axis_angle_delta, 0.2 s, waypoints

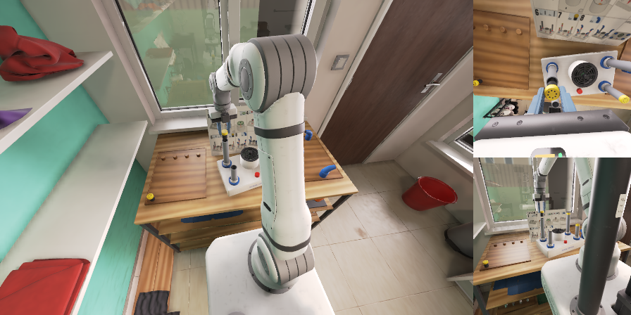R 579 75 316, 0 0 -100, 14 -99 0, 29. Base. Head -12 49. Camera 1 135 790, 65 -13 -75, -20 -98 0

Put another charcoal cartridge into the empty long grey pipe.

position: 0.0 0.0 -0.3; gripper: 1.8
base: 0.0 0.0 0.0
